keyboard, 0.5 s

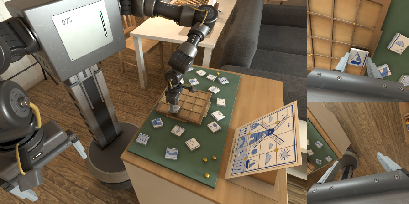R -239 371 168, 0 100 0, -66 0 -75, 110. L 66 670 644, 0 100 0, -44 0 -90, 49. Base. Camera 724, -5 70 72, 100 7 0

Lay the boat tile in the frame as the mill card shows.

L> f8 z15
